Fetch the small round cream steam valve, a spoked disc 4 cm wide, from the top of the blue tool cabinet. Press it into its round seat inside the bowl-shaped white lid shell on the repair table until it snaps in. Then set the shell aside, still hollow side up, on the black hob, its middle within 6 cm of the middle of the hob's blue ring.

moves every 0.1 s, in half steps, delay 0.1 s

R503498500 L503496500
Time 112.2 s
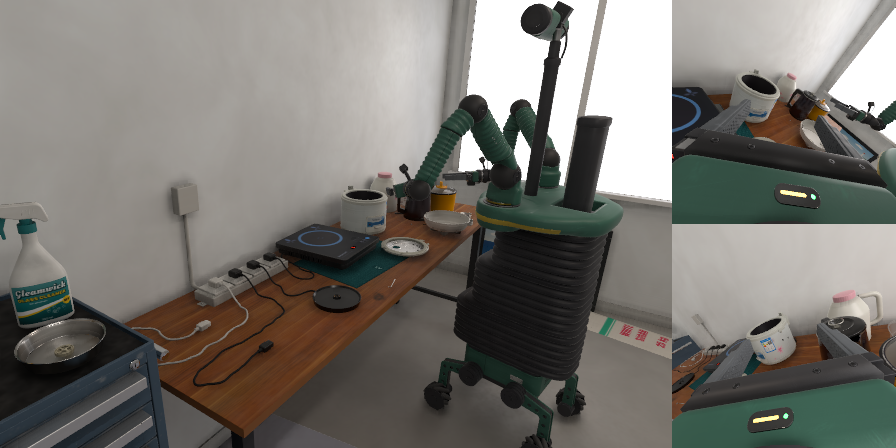C519 R635622784401508512513515598110e716540782 L569607673494521597597477511110e615528623

B500501500
B499505500
B498509501
B497514502
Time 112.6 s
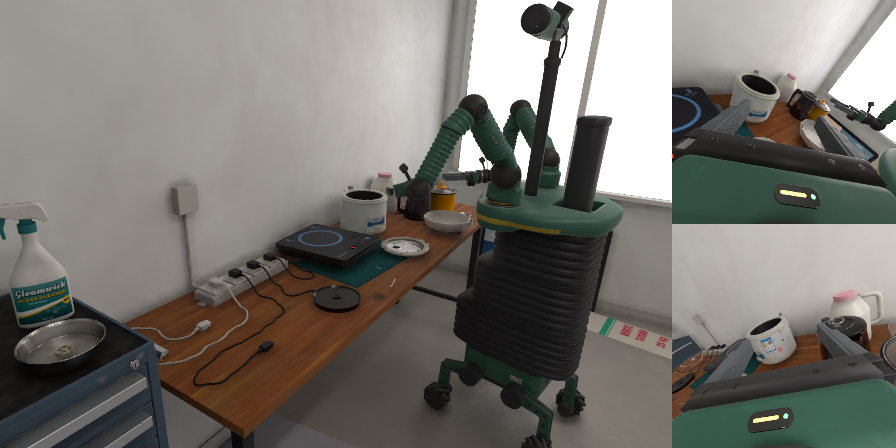C519 R634622783401508512513516598110e715540781 L569607672494522597597477511110e614528622

B496519502
B495524502
B495527503
B494531503
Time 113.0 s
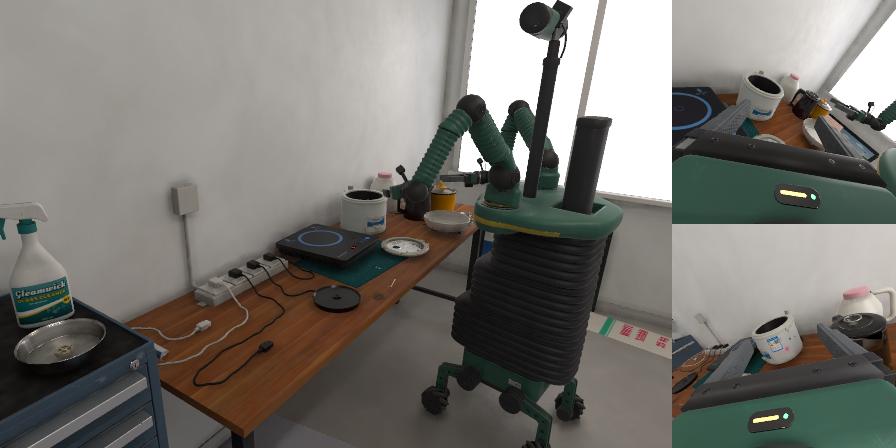C519 R628622773401508511512516598110e709540772 L563607662493522597596477512110e609528612

B492536504
B491540504
B491544504
B491548505
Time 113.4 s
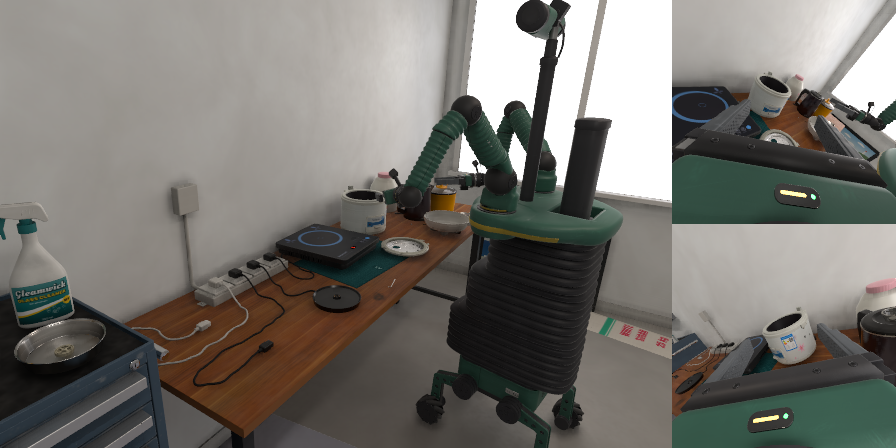C519 R618622757401507510511516598110e699540757 L554607646492522597596477513110e600528596

B490551505
B489554505
B488557506
B487560507
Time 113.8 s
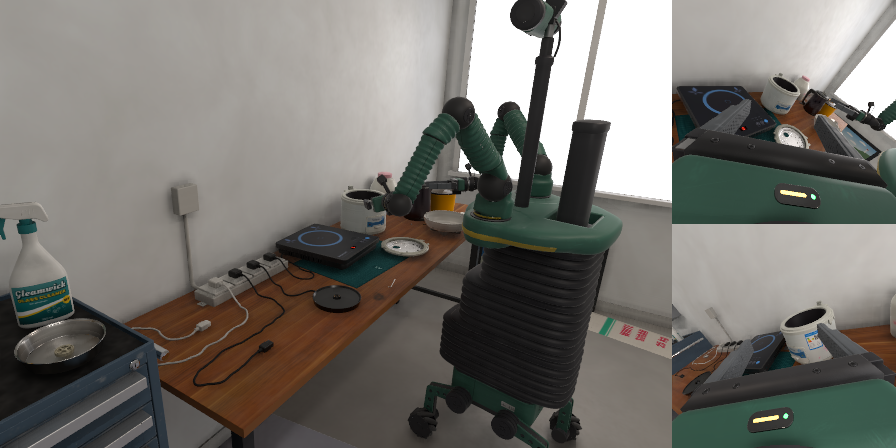C519 R603622736401508508509516598110e685540737 L542607623490522597596477515110e589528574

B487562507
B487565506
B486567507
B485569507
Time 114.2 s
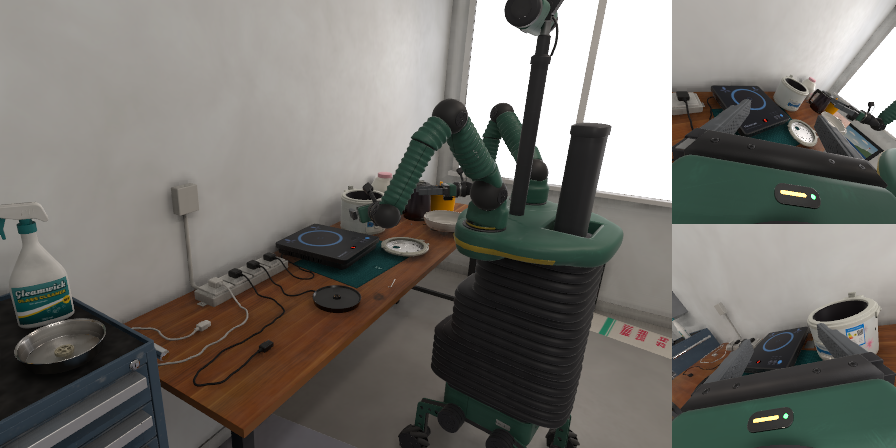C519 R587622709400508506507516599110e668540712 L528607595488522597596477517110e576528547

B485570507
L502498496 B485571507
R500496497 B485572507
B485573508
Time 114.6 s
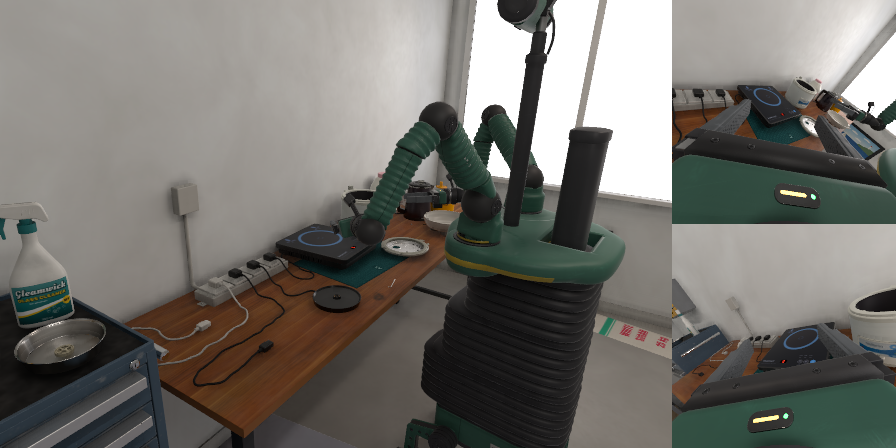C519 R570622679400508504505516599110e651540684 L513607564486522597595476519110e562528517

B485573508
B485573507
B485573507
B485572508
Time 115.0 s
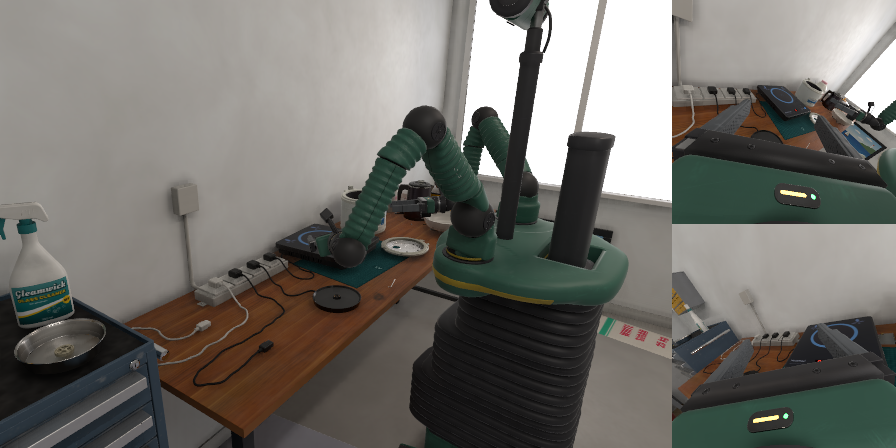C519 R552622648400508502503515599110e634540655 L498607531484522596595476521110e549528486

B485571508
B485570507
B485569507
B486567507
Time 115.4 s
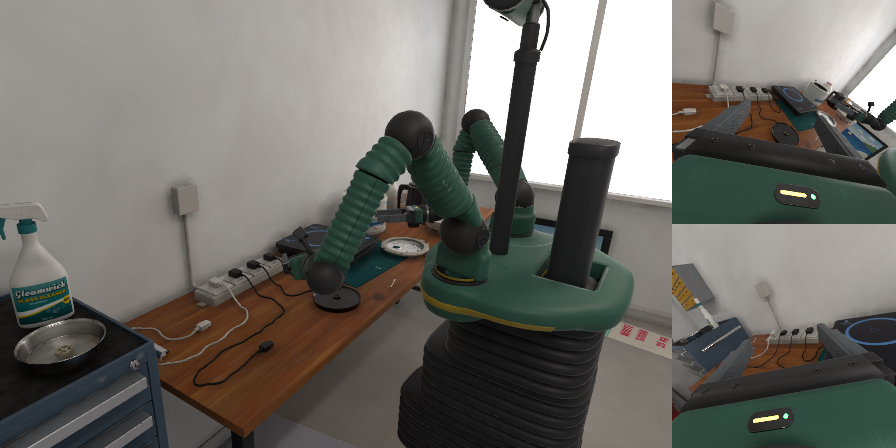C519 R536622617400508499501515599110e618540626 L485607500482522596594476523110e537528456

B487565506
B487563506
B487560506
B488557506
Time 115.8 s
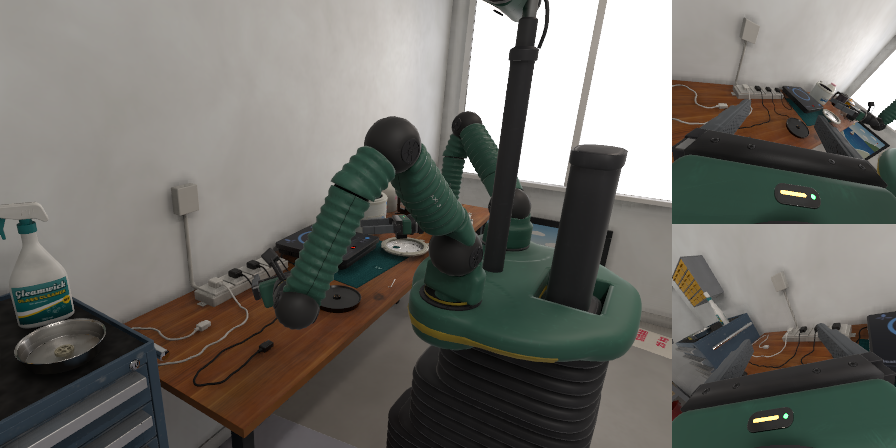C519 R523622590400508497499515599110e604540600 L474607471480521596594476525110e526528429

B489554506
B490551505
B490547505
B491544505
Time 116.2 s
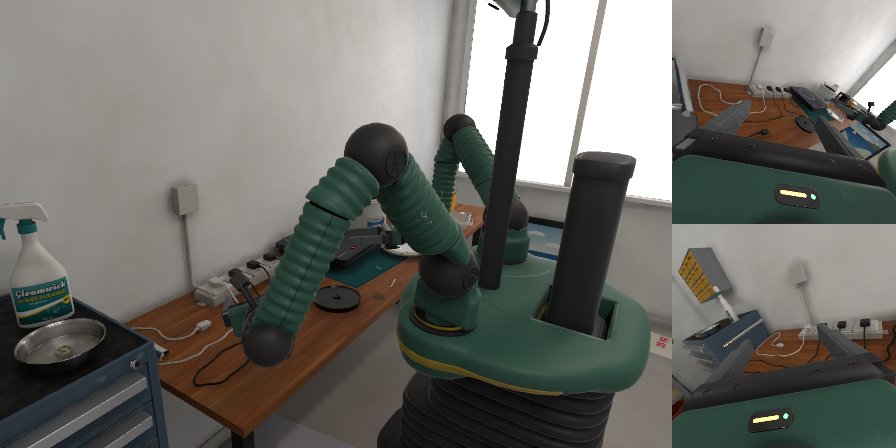C519 R512622567400508496497515599110e593540579 L465607448479521595594476526110e518528406

B492540504
B493536503
B493531503
B494527503
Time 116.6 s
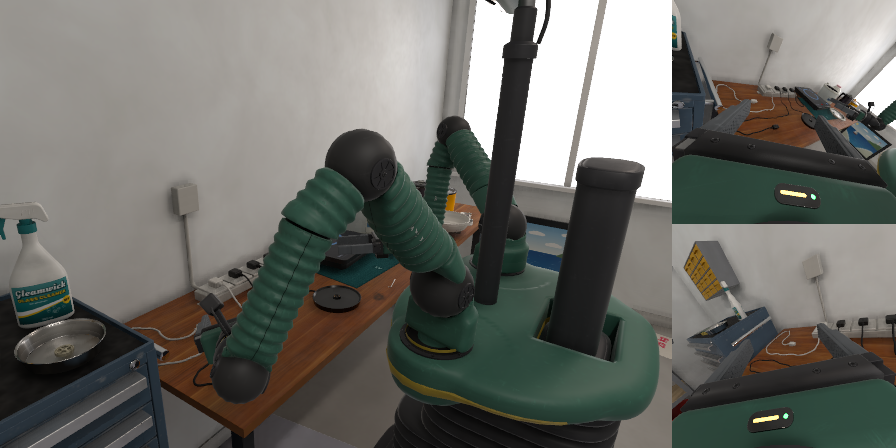C519 R505622551400508495496515599110e586540564 L459607431478521595593476527110e513528390

B495523503
B496519502
B497514501
B498509501
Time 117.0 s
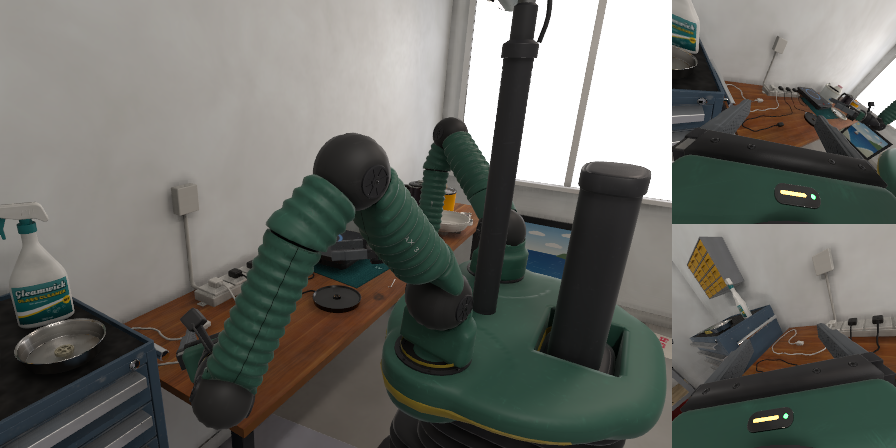C519 R501622542400508494495515599110e582540556 L456607422477521595593476528110e510528382

B499505501
hold
hold
hold
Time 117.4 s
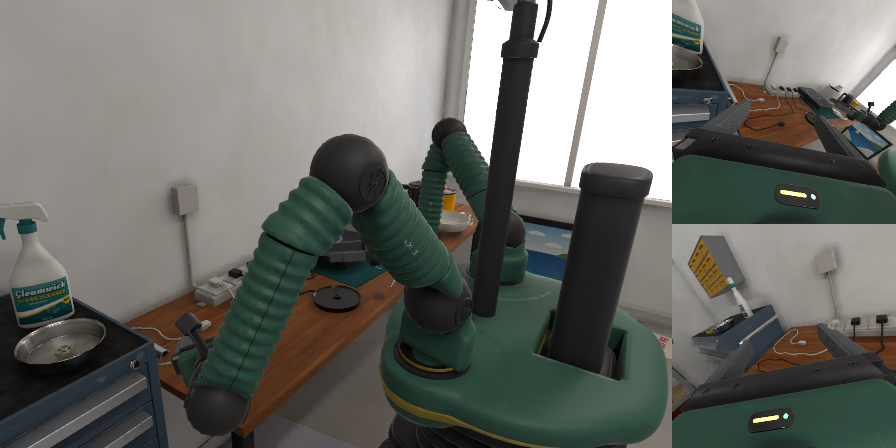C519 R500622541400508494495515599110e581540555 L456607421477522595593476528110e510528380

hold
hold
L492496500499496499460
L479494503494490497460
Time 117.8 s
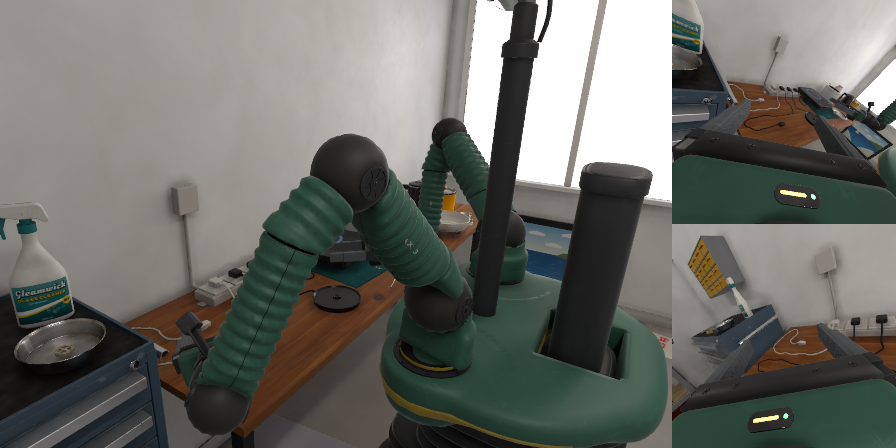C519 R500622541400508494495515599110e581540555 L455607421476522595593476529110e509528380

L460490507490484495460
L446488509488478492460
L432486509483472491472
L425488510482468489500
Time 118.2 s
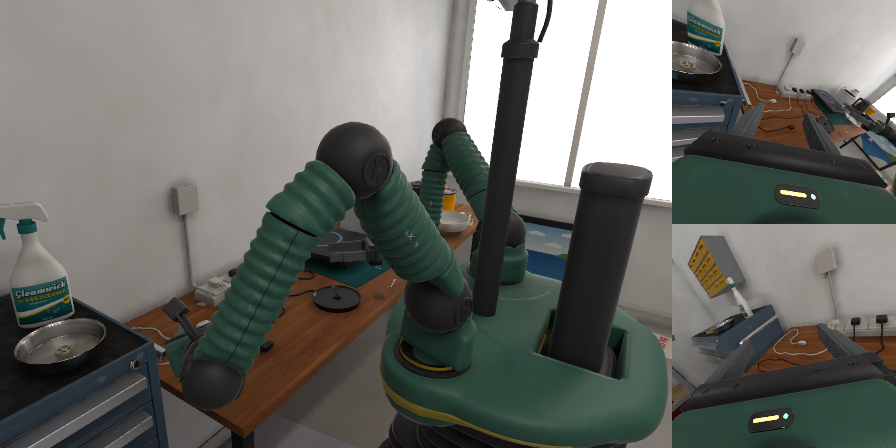C519 R500622541400508494495515599110e581540555 L444606423464531588586474544054e512524387

L422490510481466491500
L420492508481466491500
L420494508481466491500
L420496508481466488500
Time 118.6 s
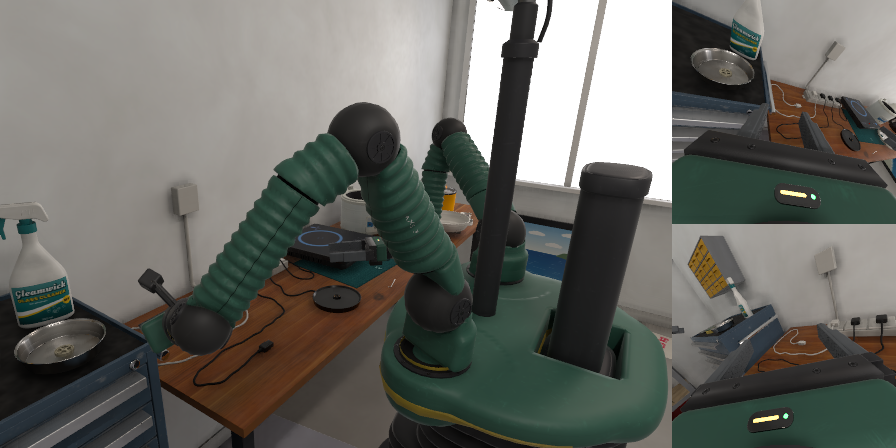C519 R500622541400508494495515599110e581540555 L427605425449545573572476565054e514519395

L421498505481466488500
L421500505479466489500
L423500505479466489500
L423500505481466491500
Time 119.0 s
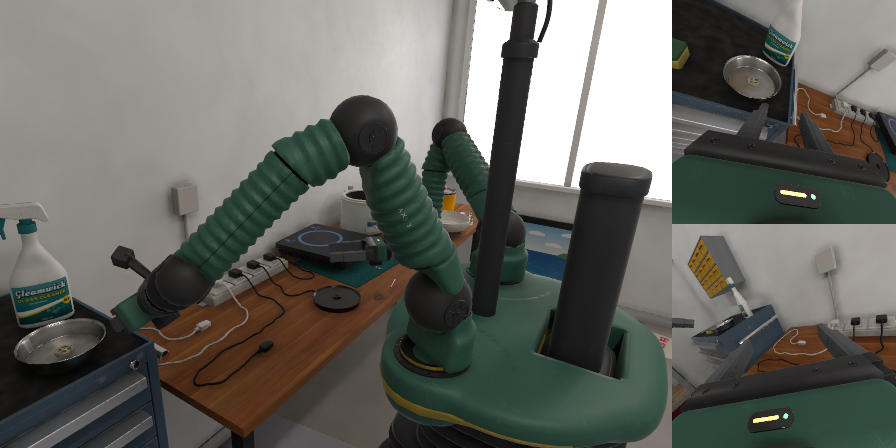C519 R500622541400508494495515599110e581540555 L410605426439559553552480583054e513518402

L423502505481466491500
L425504504479466489500
L422504504479466489500
L423502505481466491500
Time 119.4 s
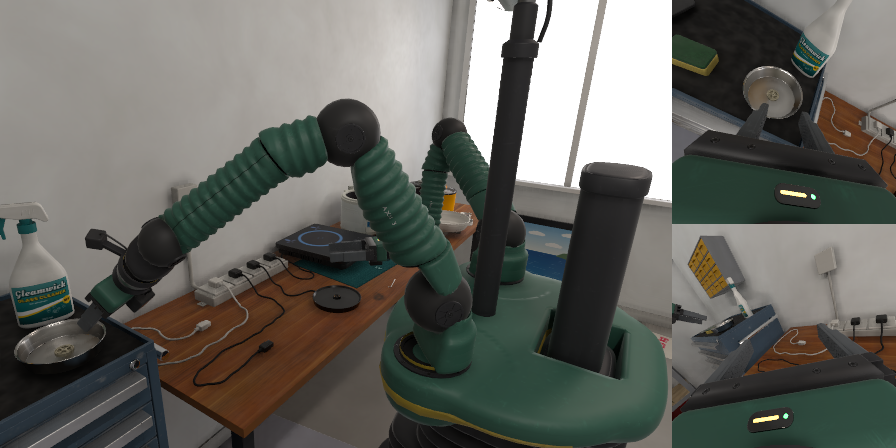C519 R500622541400508494495515599110e581540555 L394607427435570530531488594054e506521411

L429502506482470492500
L439500505483472494500
L455498501487478495500
L473496500490486498500
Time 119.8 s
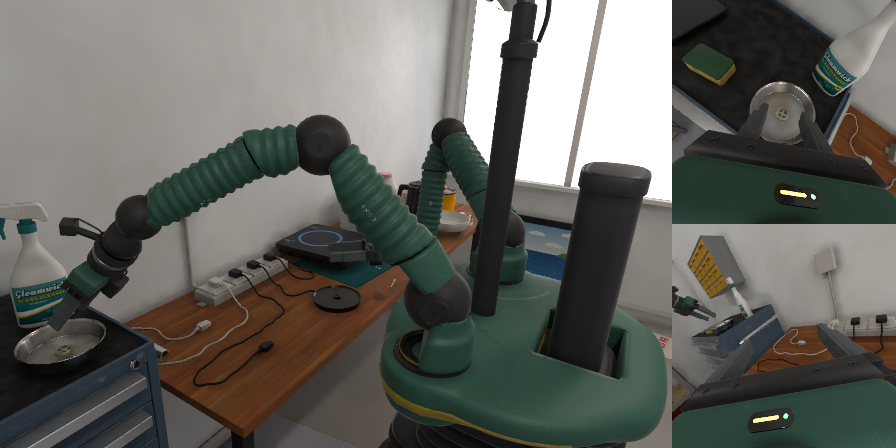C519 R500622542400508494495516599110e581540554 L380608428436576510512497599054e498529427

L487498498493492498500
hold
hold
hold
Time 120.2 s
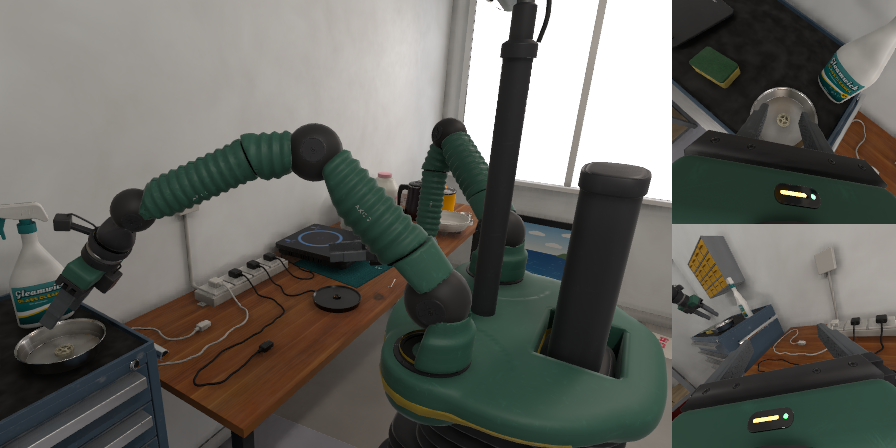C519 R500622542400508494495515599110e581540555 L379608428436577506509500600054e497531431

hold
hold
L504494496
L504492496
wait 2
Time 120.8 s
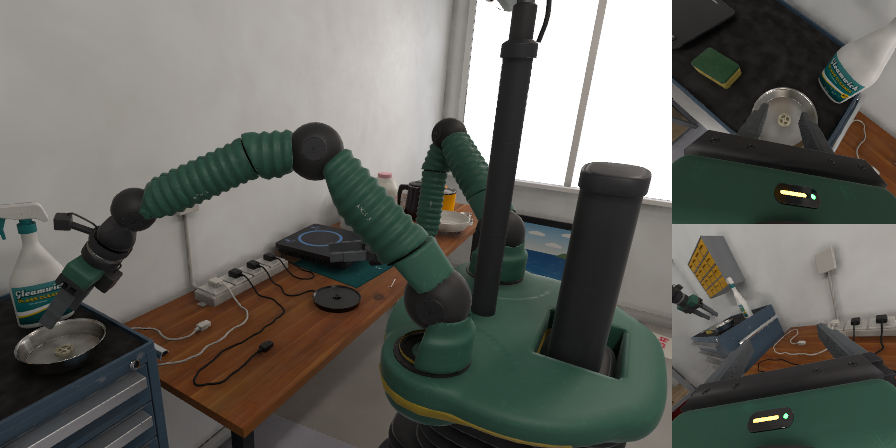C519 R501622542400508494495515599110e581540555 L379607428436577506509500600054e497531431

L503498500
hold
L500502500
L497514503
L490532507
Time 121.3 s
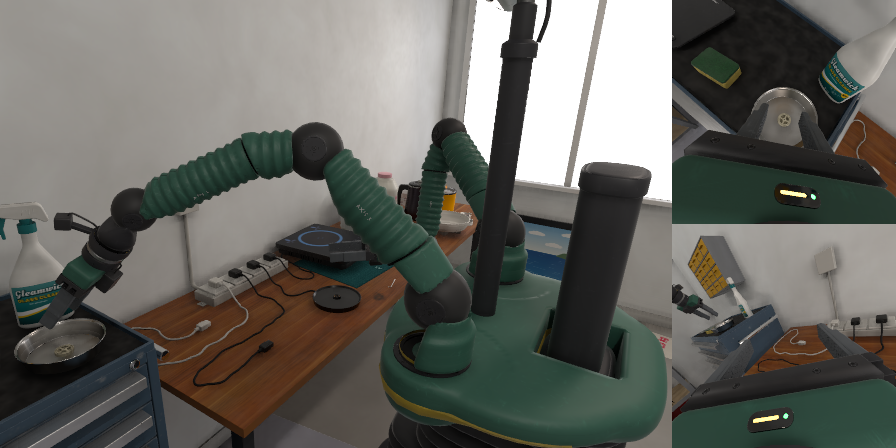C519 R501622542400508494495515599110e581540555 L379608428436577505509500600054e496531431

L484554512501500501500
L482566513
L485564511
L488550505
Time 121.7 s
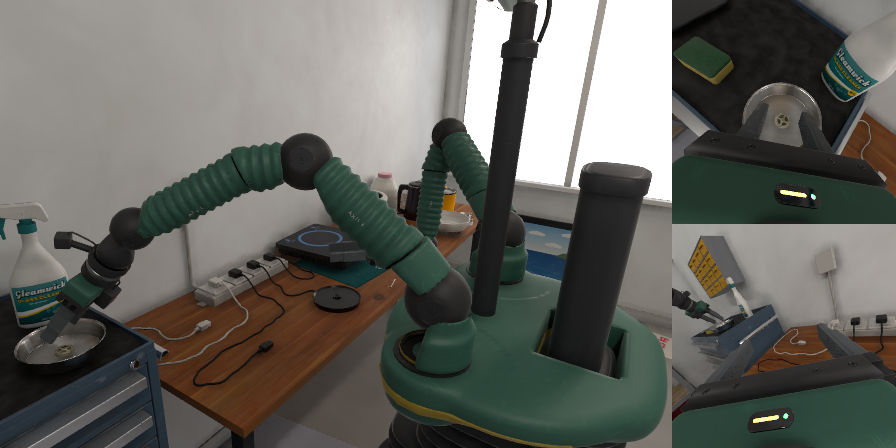C519 R500622542400508494495516599110e581540555 L375620430436577506509500600054e490538431

L494536503
L499520501
hold
hold
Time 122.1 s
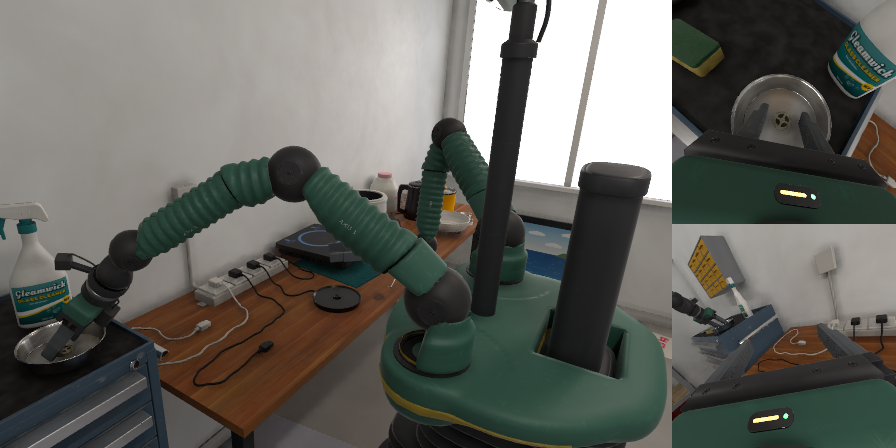C519 R500622541400508494495515599110e581540555 L373628431436577506509500600054e488541431

hold
L503496500499500501460
L503498500499500501460
L503496500500500500460
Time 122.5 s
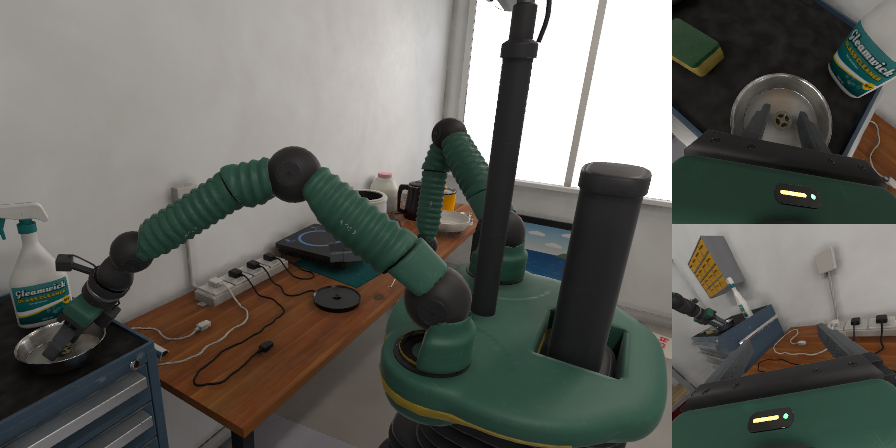C519 R500622541400508494495515599110e581540555 L374628431436576505509500600033e488541431

L501496499500500500467
hold
hold
L503490500
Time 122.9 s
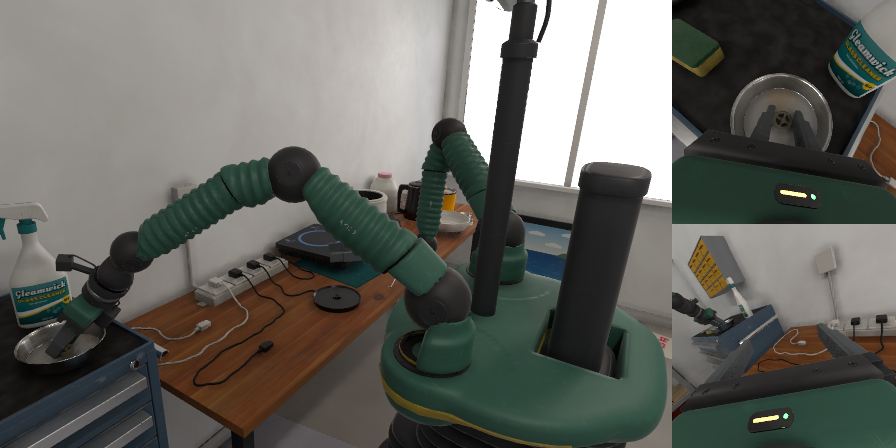C519 R500622541400508494495515599110e581540555 L373627431436576505509500600032e488541431

L504476499
L508454500
L513428505
L525418521500502500500
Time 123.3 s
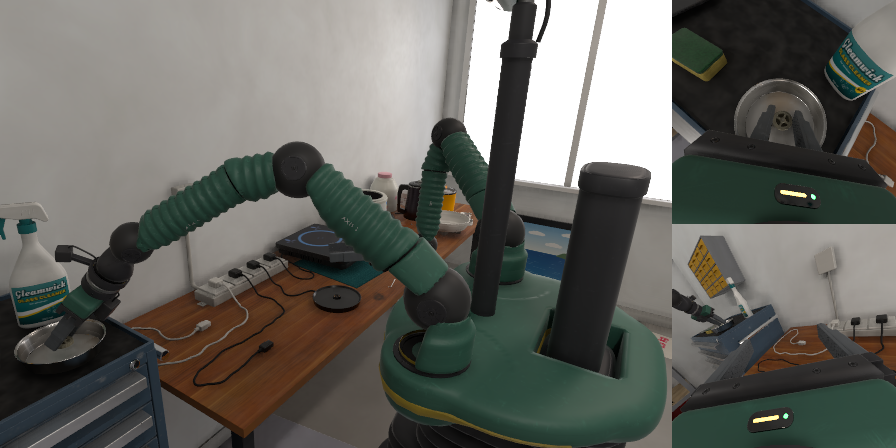C519 R500622541400508494495515599110e581540555 L375619431435576506509500600032e491537432

L542430548500508500500
L555454572500518500500
L560478583499528499500
L563492589500536497500
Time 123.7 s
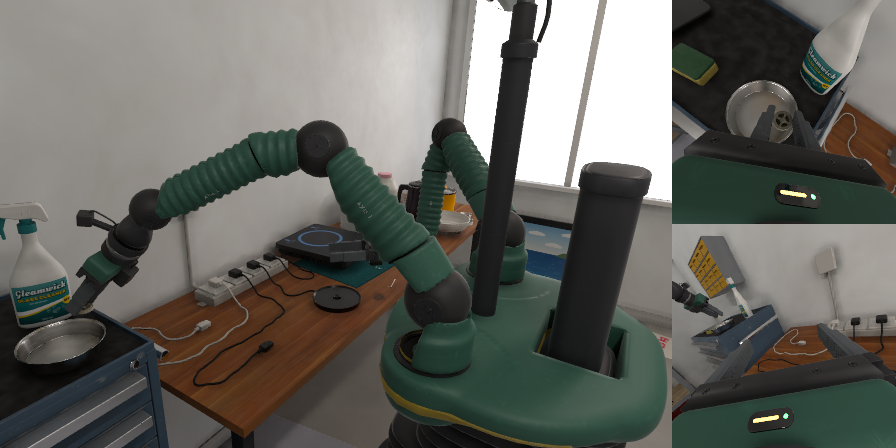C519 R501622542400508494495516599110e581540555 L384609444436576513520501598032e501529434

L563498592501540499500
L563496589501542499500
L564496590500542500500
L566496589500540500500
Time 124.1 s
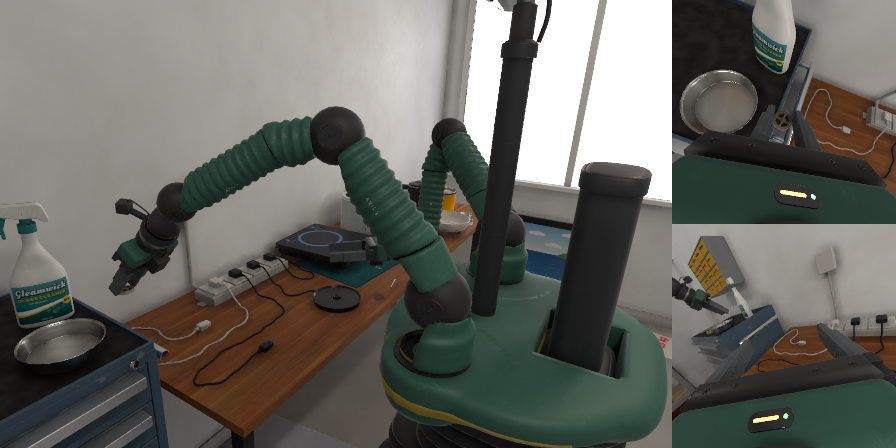C519 R500622542400508494495516599110e581540555 L397609463443576530547501588032e506524430

L566496589501540499500
L564496587500540497500
L564494587501540499500
L563496586500540500500e497500494
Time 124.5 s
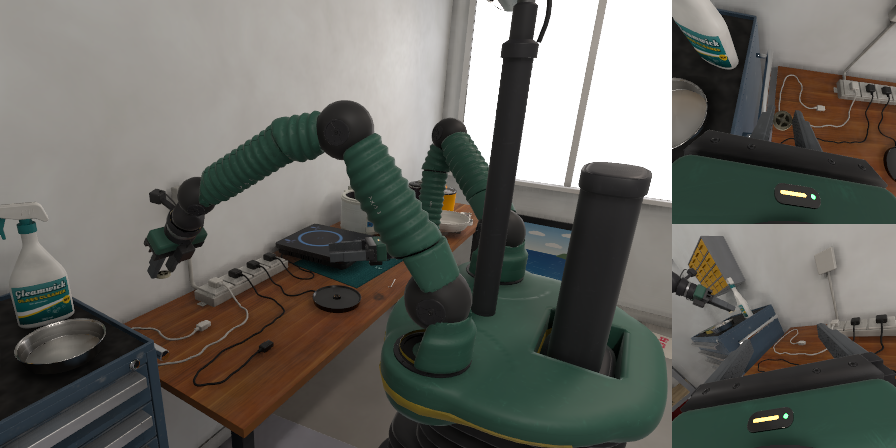C519 R500622542400508494495516599110e581540555 L410608482454577545570501571032e509522429

L559496579500536500500
L550496563501530499500
L536496545501522499500
L522496526500514500500
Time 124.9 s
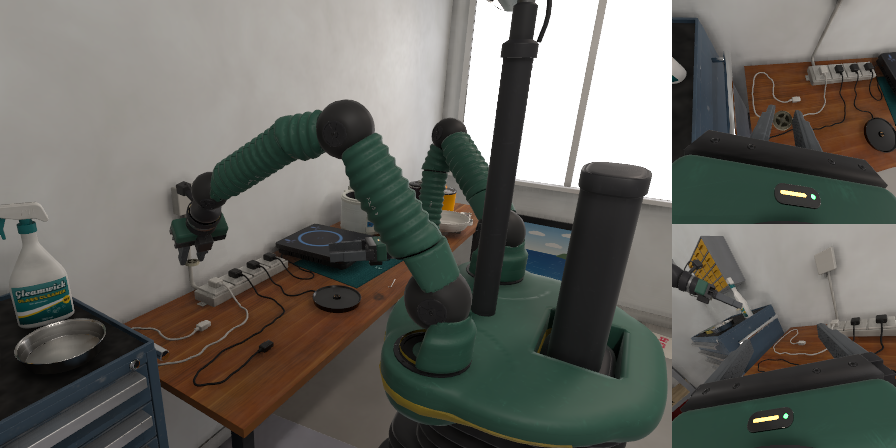C519 R501622542400508494495516599110e581540555 L420608496465577553584501555032e509522429

L510498510500506500500
hold
hold
hold
hold
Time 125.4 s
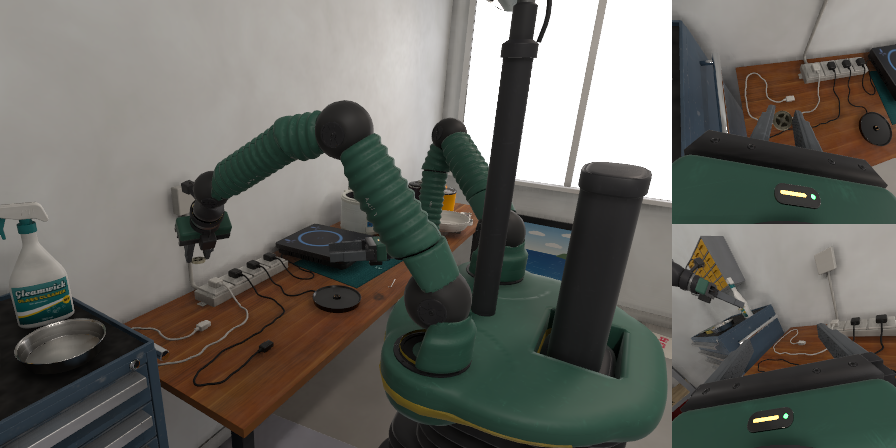C519 R501622542400508494495516599110e581540555 L421608498466577554585501552032e508522430

hold
B501497498
B503492494
L504496502 B505486489
B506479484
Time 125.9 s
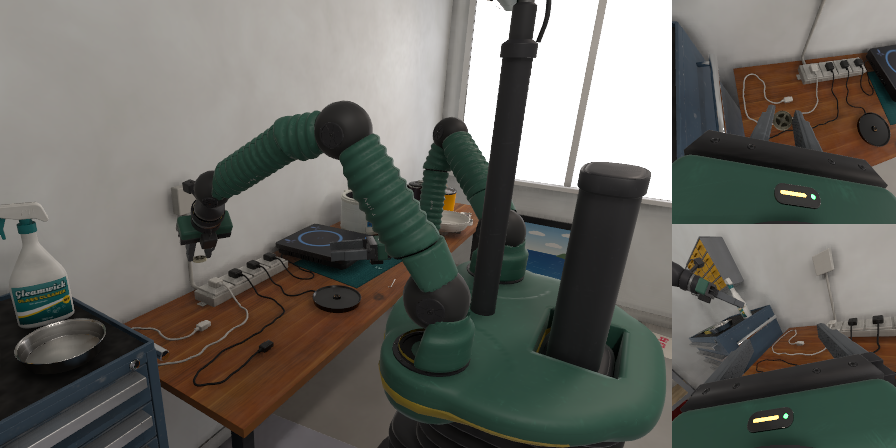C519 R502622545400508496497515599110e584540558 L422608503467577555586500551032e509522434

B508472479
B510467475
B512462471
B513457467
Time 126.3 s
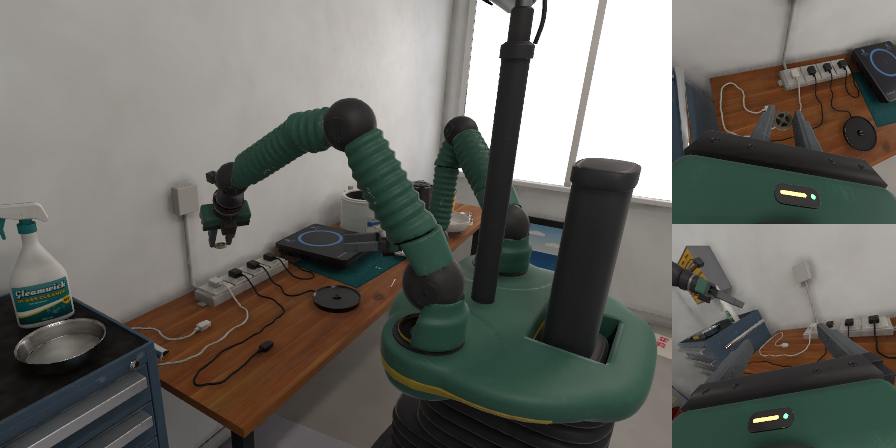C519 R515622566400508503504515599110e597540572 L432608530471577557590500544032e513522454

B515452463
B516447459
B517443456
B517440454
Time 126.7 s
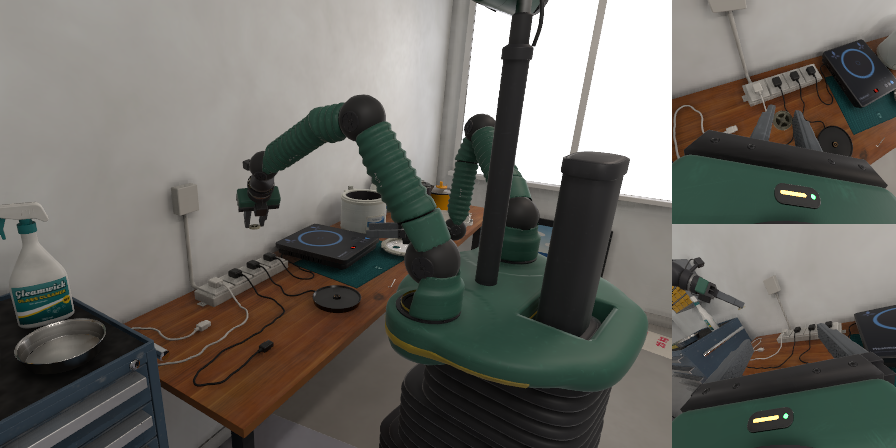C519 R537622597402508515516515597110e619540593 L450608571479577560594500533032e522522486

B518436452
B519434450
B520432448
B520431447
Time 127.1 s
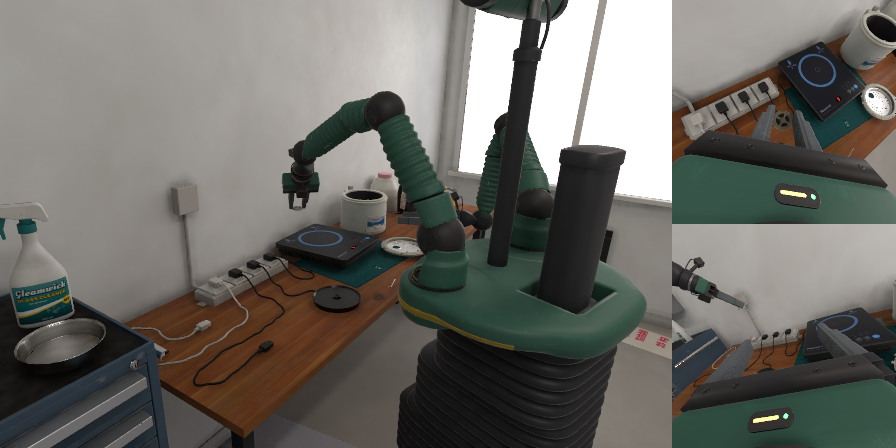C519 R570622631405508530531515594110e651540614 L481608618488577563598500518032e538522524

B519430447
B519430447
B520431447
B520432448
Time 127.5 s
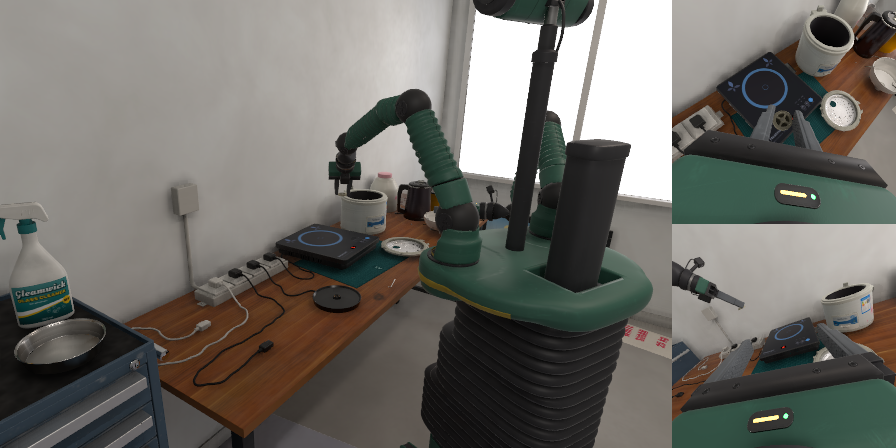C519 R611622661411508545546515588110e687540632 L521608663498577564600501502032e562522561

B519433449
B518435451
B517439453
B517442455
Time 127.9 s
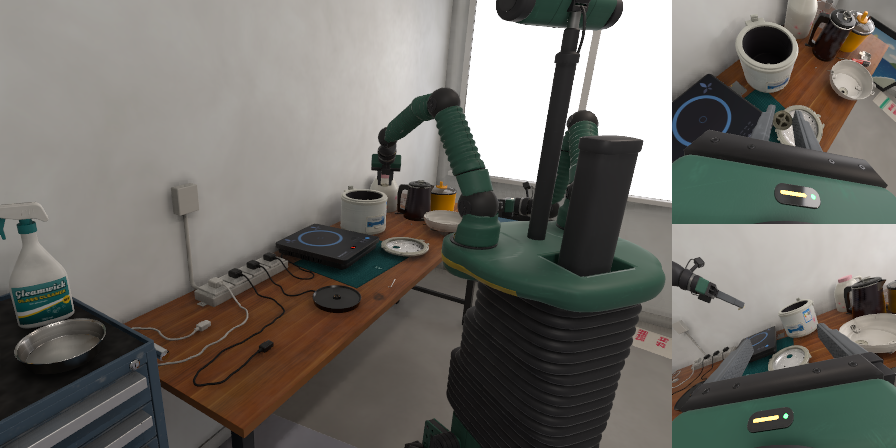C519 R653622683419508558558516580110e724540642 L564608699508577563599501487032e589522591

B516446458
B515450462
B513455466
B512460469
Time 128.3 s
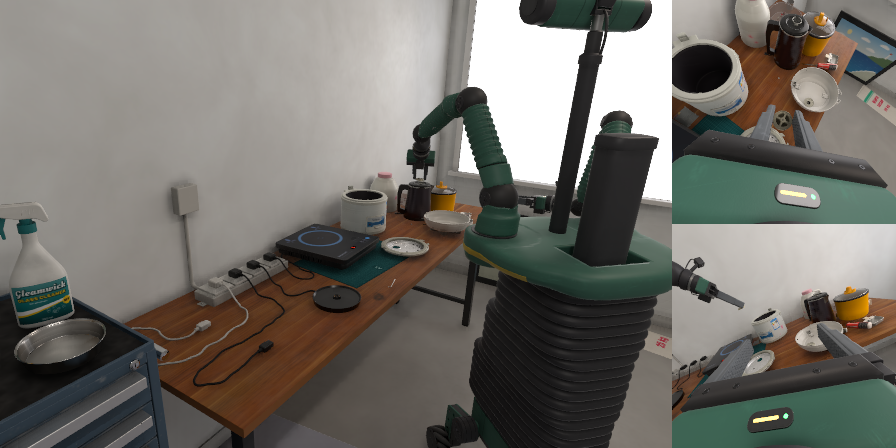C519 R688622696426508567567516572110e753540647 L602608722515577562597501476032e613522612

B510466473
B509472478
B507478483
B505483487
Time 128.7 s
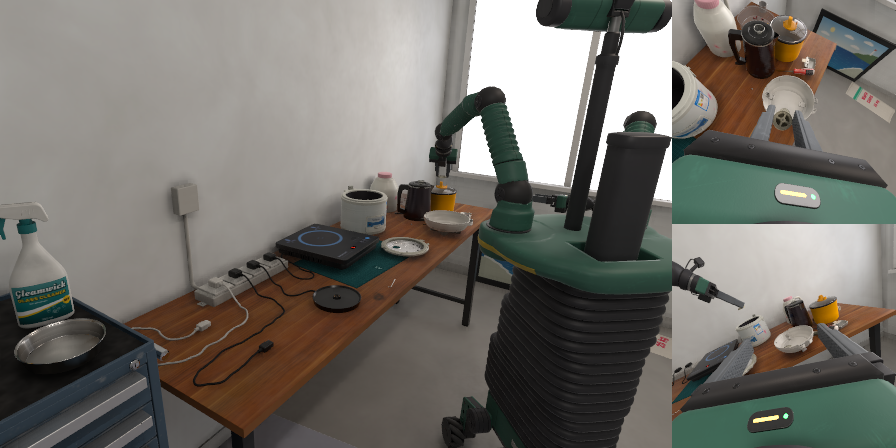C519 R709622701431508572572516567110e770540648 L625608733519577561595501469032e628522623

B503489492
hold
hold
hold
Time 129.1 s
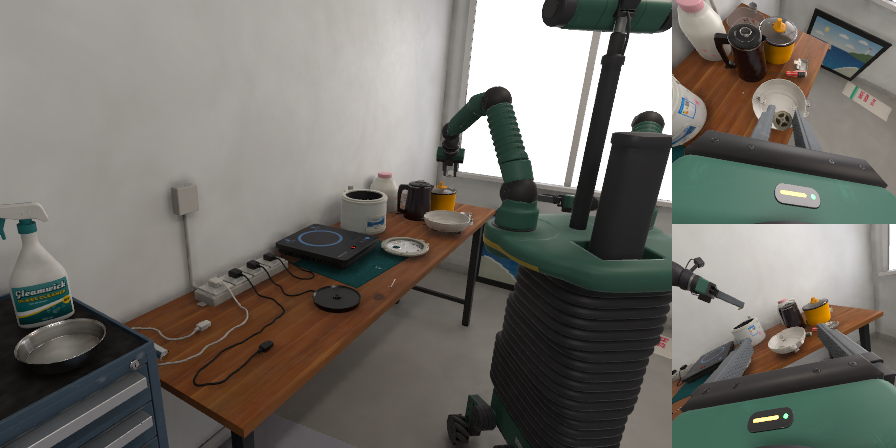C519 R714622702432508573573516566110e774540648 L629608735520577561595501467032e631522625

hold
hold
hold
L501496499
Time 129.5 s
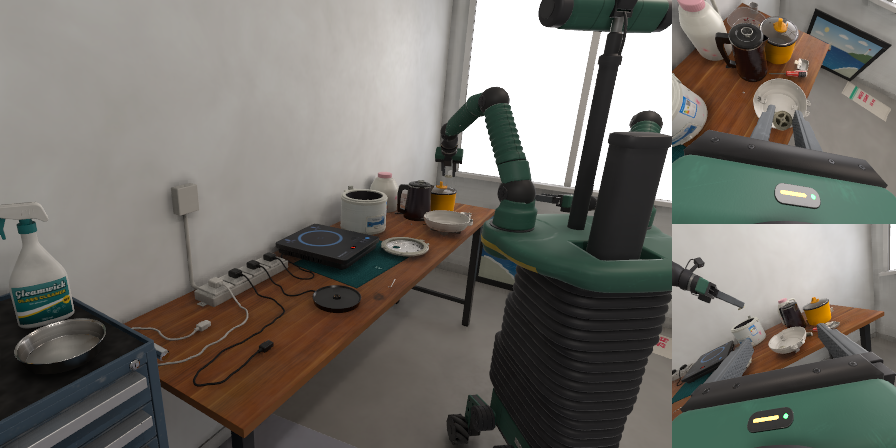C519 R713622702432508573573516566110e774540648 L629608735520577561595501467032e632522625

hold
hold
L499510499
L499528499
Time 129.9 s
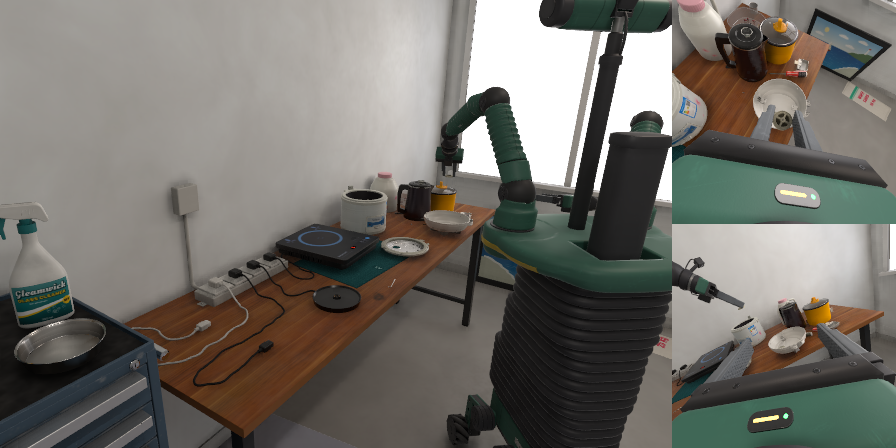C519 R713622702432508573573516566110e774540648 L629609735520577561595501467032e631522625

L499552499
L500572500
L499590501
L497600500
